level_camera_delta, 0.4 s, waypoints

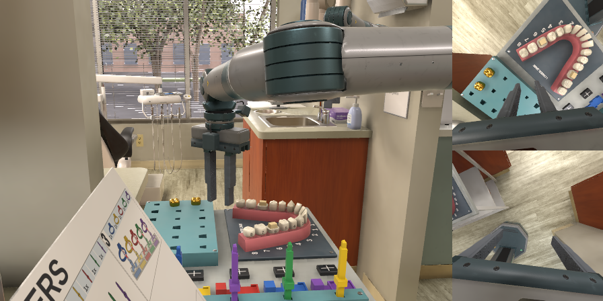R 345 146 1241, 0 100 0, 44 0 90, 128. L -13 320 833, 1 100 0, 83 -1 -55, 37. Base. Camera 374, 0 24 97, 100 0 0

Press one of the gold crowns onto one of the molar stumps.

R500500500500500500500 L445504582500442501500 B500500500
